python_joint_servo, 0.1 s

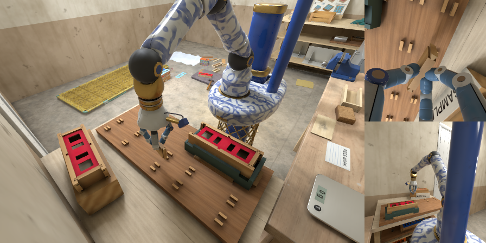R joints 11 38 19 79 -13 64 22, 601 6 141, 1 0 -100, 98 -21 1, 5, tips 0 -17 145, 4 5 144, -6 5 142. Torso joints 533. Base. Camera 824 308 544, -57 -50 -65, -65 76 -1
arm.servo_j([0.199, 0.666, 0.333, 1.378, -0.231, 1.124, 0.378])
arm.gripper.move(0.005)
arm.move_thumb(0.000, -0.017, 0.145)
arm.move_index(0.004, 0.005, 0.144)
arm.move_middle(-0.006, 0.005, 0.142)
torso.move(0.533)
base.move(0.000, 0.000, 0.000)

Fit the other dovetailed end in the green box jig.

arm.servo_j([0.185, 0.594, 0.305, 1.448, -0.188, 1.124, 0.529])
arm.gripper.move(0.015)
arm.move_thumb(0.000, 0.006, 0.132)
arm.move_index(-0.020, -0.011, 0.123)
arm.move_middle(0.015, -0.009, 0.125)
